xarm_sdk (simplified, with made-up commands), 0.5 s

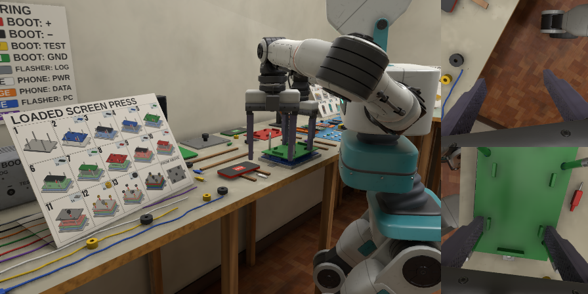R 280 -162 47, 0 0 -100, 87 -49 0, 96. L 330 243 128, 0 0 -100, -99 -16 0, 89. Base. Camera 233 1056 390, 26 -92 -28, -96 -27 -1
right.set_servo_cartesian([279.8, -161.8, 47.2, 180.0, -0.1, 60.8])
right.set_gripper_position(635)
left.set_servo_cartesian([329.8, 243.4, 128.0, 179.8, -0.2, -81.0])
left.set_gripper_position(589)
base.move(0.0, 0.0, 0.0)

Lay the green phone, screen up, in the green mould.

right.set_servo_cartesian([278.7, -162.1, 80.1, 180.0, -0.3, 60.9])
right.set_gripper_position(601)
